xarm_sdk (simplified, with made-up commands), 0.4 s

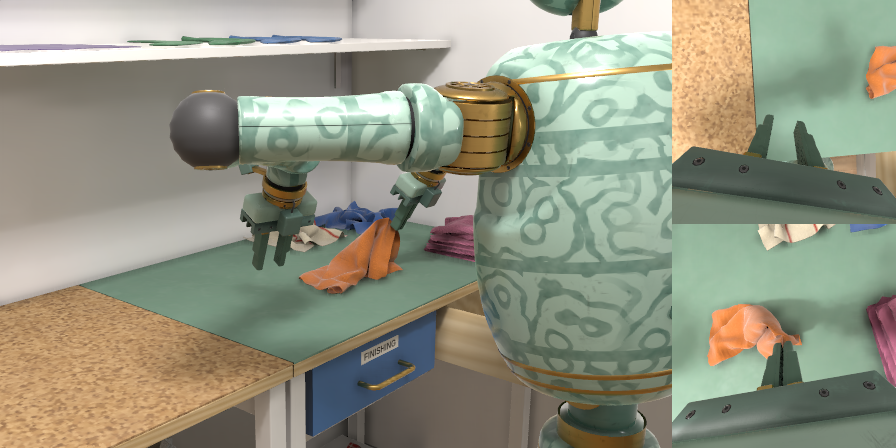R 571 -120 912, 50 9 -86, 18 -98 1, 2. L 458 278 934, 37 -3 -93, -8 -100 0, 30. Base. Camera -603 995 1312, 75 -61 -24, -63 -78 0
right.set_servo_cartesian([571.1, -120.5, 911.8, 179.4, -30.3, 10.9])
right.set_gripper_position(15)
left.set_servo_cartesian([458.0, 277.9, 933.7, -180.0, -21.6, -4.4])
left.set_gripper_position(232)
base.move(0.0, 0.0, 0.0)

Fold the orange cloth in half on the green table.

right.set_servo_cartesian([573.9, -155.2, 881.8, 179.4, -30.3, 10.9])
right.set_gripper_position(32)
left.set_servo_cartesian([458.0, 278.0, 933.6, -180.0, -21.6, -4.4])
base.move(-0.1, 0.0, 0.0)
